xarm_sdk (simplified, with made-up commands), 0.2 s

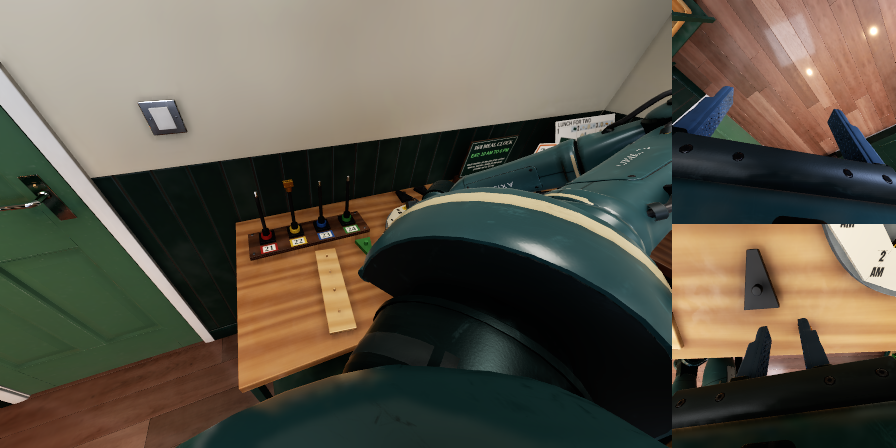R 148 -519 98, 1 -1 -100, -40 -92 0, 32. L 291 438 285, 0 0 -100, -12 99 0, 110. Base. Head -53 40. Camera 80 -68 571, 46 -61 -64, -80 -60 0
right.set_servo_cartesian([148.3, -519.5, 98.3, 180.0, -0.7, -23.5])
right.set_gripper_position(250)
left.set_servo_cartesian([290.9, 438.5, 285.1, 179.8, 0.2, -173.2])
left.set_gripper_position(850)
base.move(0.0, 0.0, 0.0)
head.move(-53.0, 40.1)

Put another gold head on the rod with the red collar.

right.set_servo_cartesian([103.1, -524.6, 79.9, 180.0, -0.8, -32.2])
left.set_servo_cartesian([291.1, 438.5, 285.3, 179.8, 0.3, -173.2])
